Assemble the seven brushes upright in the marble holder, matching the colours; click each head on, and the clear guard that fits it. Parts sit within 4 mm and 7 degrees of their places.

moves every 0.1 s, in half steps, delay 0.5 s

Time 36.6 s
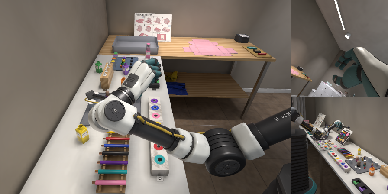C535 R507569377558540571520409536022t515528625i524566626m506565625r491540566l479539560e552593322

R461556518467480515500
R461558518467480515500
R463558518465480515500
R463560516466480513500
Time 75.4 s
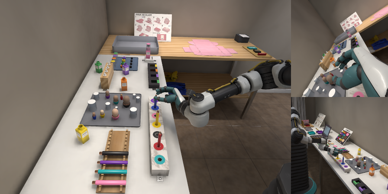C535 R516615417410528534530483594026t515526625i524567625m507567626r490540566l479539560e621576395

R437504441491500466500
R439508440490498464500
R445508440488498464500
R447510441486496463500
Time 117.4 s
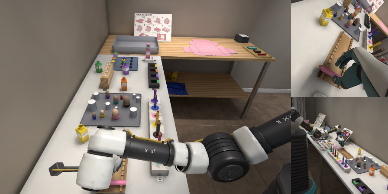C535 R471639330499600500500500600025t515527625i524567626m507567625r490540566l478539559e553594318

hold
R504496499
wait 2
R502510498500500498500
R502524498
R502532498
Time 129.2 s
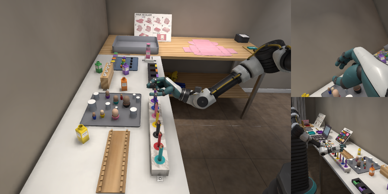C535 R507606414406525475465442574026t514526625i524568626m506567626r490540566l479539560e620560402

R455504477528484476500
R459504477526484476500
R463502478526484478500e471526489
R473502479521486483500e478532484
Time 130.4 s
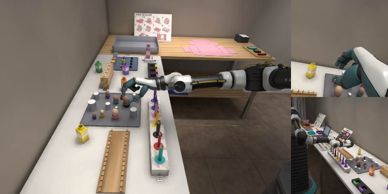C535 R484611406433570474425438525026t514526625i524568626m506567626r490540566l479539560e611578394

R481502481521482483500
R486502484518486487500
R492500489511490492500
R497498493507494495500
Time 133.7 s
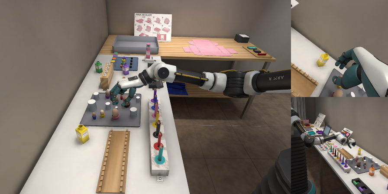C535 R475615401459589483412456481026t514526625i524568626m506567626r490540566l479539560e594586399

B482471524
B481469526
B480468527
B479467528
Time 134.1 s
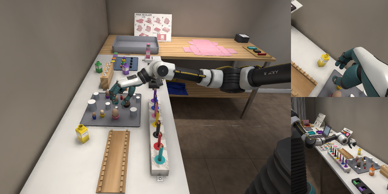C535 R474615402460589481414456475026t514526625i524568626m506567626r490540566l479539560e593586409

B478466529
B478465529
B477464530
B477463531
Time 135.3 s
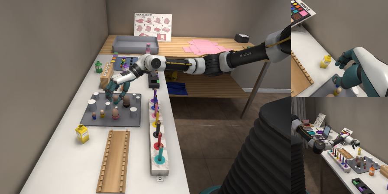C535 R469615408466589471423456455026t514526625i524568626m506567626r490540566l479539560e584586442

B476461533
R503496496 B476460533
B476461533
B476462532
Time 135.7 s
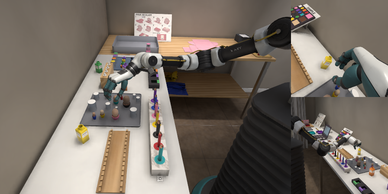C535 R467614410469589468428456446026t514526625i524568626m506567626r490540566l479539560e575587459

B476462532
B476462531
B477463531
B477464531
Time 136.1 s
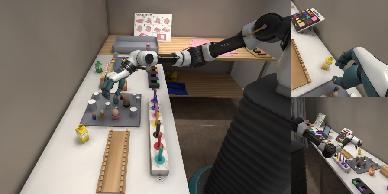C535 R464615411473590465434456439026t514526625i524568626m506567626r490540566l479539560e567587471

B477464530
B478465529
B479466528
B480467528
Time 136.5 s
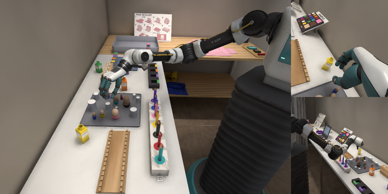C535 R462614413476590463441456433026t514526625i524568626m506567626r490540566l479539560e559587482

B480469527
B481470525
B481471524
B482472523
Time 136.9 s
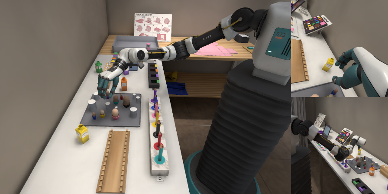C535 R459615414480590461447456428026t514526625i524568626m506567626r490540566l479539560e549587491

B483473523
B484475522
B485476520
B486478518
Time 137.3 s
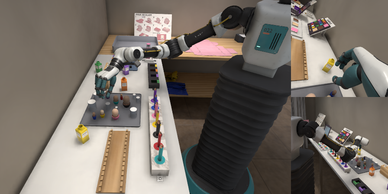C535 R457614414483590459453456423026t514526625i524568626m506567626r490540566l479539560e541587499

B487480517
B488481516
B489483515
B490485513
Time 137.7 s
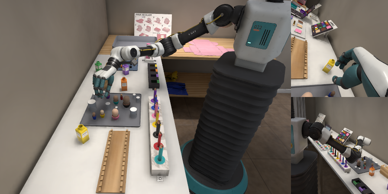C535 R455615415486590458458456420026t514526625i524568626m506567626r490540566l479539560e533587505

B491487511
B492488510
B494490509
B495492507
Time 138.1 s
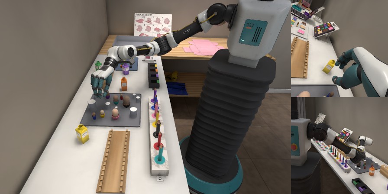C535 R454614415488590457463456418026t514526625i524568626m506567626r490540566l479539560e527587509

B496494505
B497495504
hold
hold
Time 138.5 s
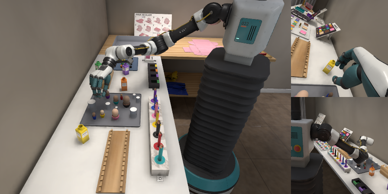C535 R453615415489590457465456417026t514526625i524568626m506567626r490540566l479539560e523587511

hold
R500506500506498499500m500501500
R497516506514496498500t501497500i500503500m500504500
R494528509525494496500
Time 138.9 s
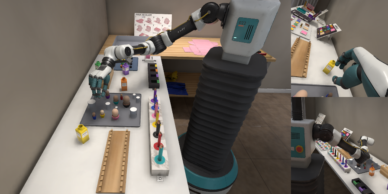C535 R452615415490590457467456417026t514526625i524568626m506567626r490540566l479539560e522587512

R494538511533494495500
R494544511535492494500
R496544514537492494500
R496546514535492494500
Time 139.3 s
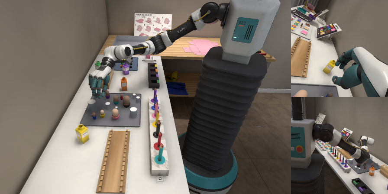C535 R452616415491591459467459415027t514526625i524568626m506567626r490540566l479539560e521587509

R500546512531492495500
R503542509521494495500
R503534507512496498500
R501518504
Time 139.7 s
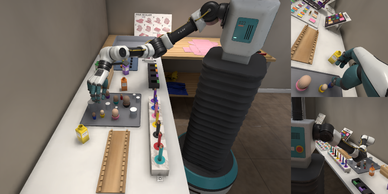C535 R450625418496598480471480407033t515523625i524570626m506571626r490540566l479539560e521588497

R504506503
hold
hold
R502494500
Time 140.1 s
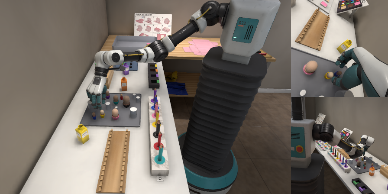C535 R450635421501600499475499403033t515523625i524571626m506571626r490540566l479539560e522588486

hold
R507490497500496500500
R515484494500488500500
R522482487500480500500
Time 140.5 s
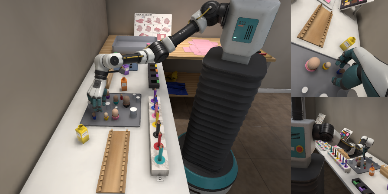C535 R450637421500600500475500403033t515523625i524571626m506571626r490540566l479539560e522588486

R525488482500472500500
R526498480500470500500
R519506483500476500500
R513508492498484500500
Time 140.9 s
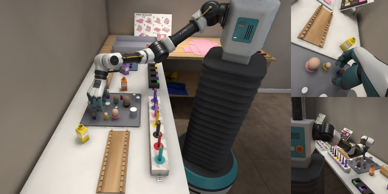C535 R450636421500600500479500402033t515523625i524571626m506571626r490540566l479539560e522588485

R507502497
R504498503500498502500
hold
hold
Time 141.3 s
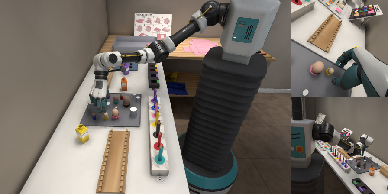C535 R455636417500600501497501400033t515523625i524571626m506571626r490540566l479539560e522586480

R506514501
R506532503500500498500
R506542503
R504538501
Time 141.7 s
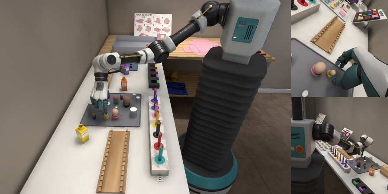C535 R455637416499600500501500400033t515523625i524571626m506571626r490540566l479539560e522586480

R504530501
R504520503
R504508501
hold
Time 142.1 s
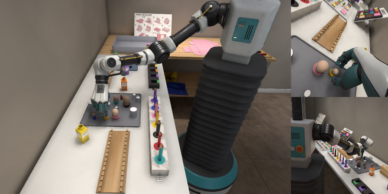C535 R455643417501600500501500400033t515523625i524571626m506571626r490540566l479539560e522586478

hold
hold
R506496503
Rt500508500i500493500m500494500
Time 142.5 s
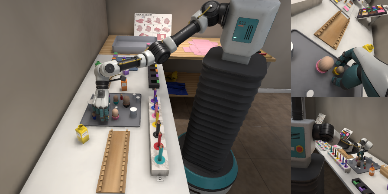C535 R455648417501600500501500400033t515523625i524571626m506571626r490540566l479539560e522585475

hold
Rt500508499i500493499m500494499
Rt500507499i500493499m500494499
Rt500501500i500494500m500494500
Rt500504498i499498499m500499499
Rt501512496i499497498m500497498r500501498l500501498
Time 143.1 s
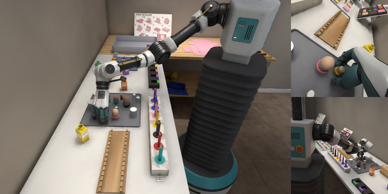C535 R455648417500600500501500400025t515527625i524567626m506568626r490540566l479539560e523585475

Rt502520494i499495498m500495497r500500497l501500497
R504492501i499493497m499493497r500500497l501501497
R504480501t501516495i498491497m499492497r500500497l501501497
R504466499r500500497
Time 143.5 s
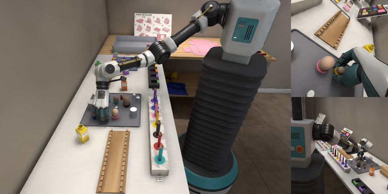C535 R455648417500600500501500400017t515529625i524561626m506562626r490540566l479539560e523585475

R504448488500504502500r500500497l500500498
R510434477501506504500r500500497l500500498
R534424463503508505500
R562424453506508503500r500501497l500501498
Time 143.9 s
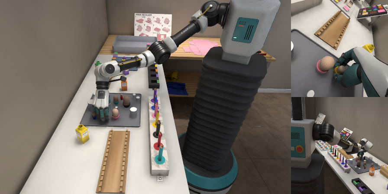C535 R455648417500600500501500400015t516533624i524563625m506564625r490540563l479540556e523585476

R587430453506510501500
R598438459506510499500
R604448468504510499500r500501499l500501499
R608452473502510500500
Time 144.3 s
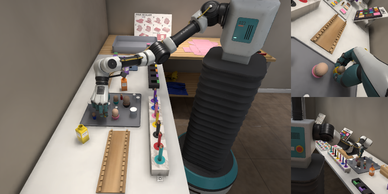C535 R456637413498600501498501400015t516533624i524563625m506564625r490540560l479540554e524588479

R611456479498512500500
R612456482496512499500t500515495r499501499
R613460488496512499500
R615466490494512499500
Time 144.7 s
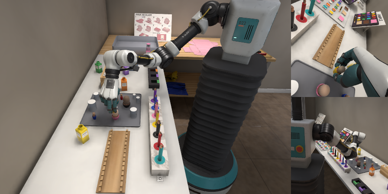C535 R474624405498600505491505401015t516533624i524563625m506564625r490541557l478541552e531597479

R606478497492510497500
R593492499492508497500
R562510502496506497500
R532524501
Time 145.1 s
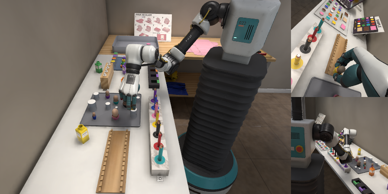C535 R496616400498600503483503402015t515533624i524562625m506564625r490542556l478542551e543606477

R512518500500500500500
R504506501
hold
hold
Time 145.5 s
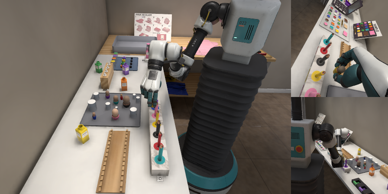C535 R514612400499600499476499403015t515533624i524562625m506564625r490542556l478542551e556612475

hold
R504504501
R504512501
R504514503
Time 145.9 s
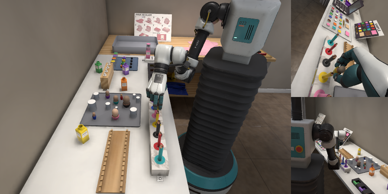C535 R518616400499600498475498403015t515533624i524562625m506564625r490542556l478542551e562614475

R502512502
R502510500
R502508500
R504504501
hold
